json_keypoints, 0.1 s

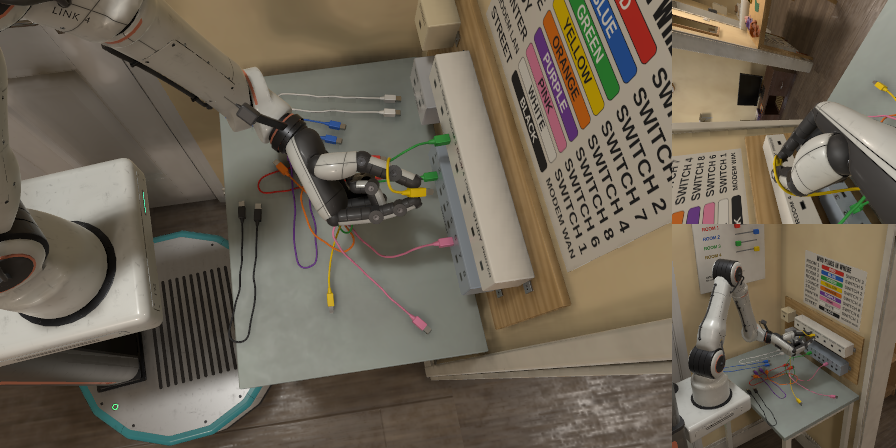R 609 -38 293, 91 -36 19, -19 -79 -58, 0, tips 20 51 177, 23 80 179, 9 64 89, -15 61 80, -31 60 72. Camera 451 -270 920, 7 32 -95, 97 -24 -1
{"arm": {"points": [499.5, 4.7, 270.0, 611.1, -30.4, 298.7, 607.3, -46.2, 287.1], "thumb": [20.0, 51.0, 176.6], "index": [22.7, 79.5, 178.8], "middle": [9.3, 63.7, 89.1], "ring": [-14.7, 61.3, 79.5], "little": [-31.4, 59.6, 72.3]}}

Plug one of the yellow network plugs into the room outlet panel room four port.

{"arm": {"points": [510.1, 26.6, 254.0, 618.4, -17.6, 282.5, 616.1, -29.2, 266.2], "thumb": [22.0, 65.0, 172.5], "index": [24.6, 64.8, 173.9], "middle": [9.2, 63.6, 89.4], "ring": [-14.7, 61.3, 79.4], "little": [-30.3, 58.7, 72.9]}}
